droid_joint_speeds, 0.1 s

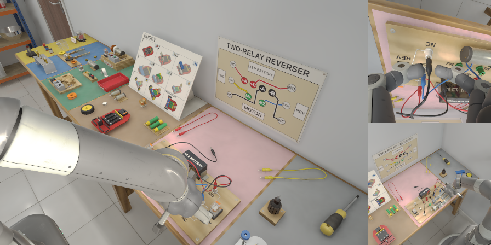R joints 78 2 53 134 10 38 -147, 462 -131 907, 30 9 -95, -12 99 5, 16, tips 0 -20 158, 30 125 157, 0 19 160, -30 125 157. Torso joints 649. Base. Camera 212 -388 1553, 52 54 -66, 70 -72 -3

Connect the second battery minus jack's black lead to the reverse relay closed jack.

[-0.08, 0.04, -0.01, -0.09, -0.32, 0.13, 0.27, 0.91, 0.000, 0.000, 0.000, 0.000, 0.000, 0.000, 0.000, 0.000, 0.000, 0.000, 0.000, 0.000, 0.000, 0.000, 0.000, 0.00]
